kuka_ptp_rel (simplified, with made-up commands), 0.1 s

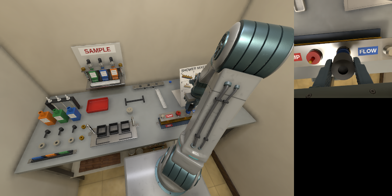R joints 45 18 10 126 -5 36 -31, 374 -231 144, 0 0 -100, 0 -100 0, 39. Torso joints 547. Base. Head -12 49. Camera 0 134 736, 65 -13 -75, -20 -98 0

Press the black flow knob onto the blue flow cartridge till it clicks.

PTP_REL {A1 -0.17, A2 0.50, A3 -0.13, A4 0.23, A5 -0.19, A6 -0.74, A7 0.22}
GRIP(29.4)
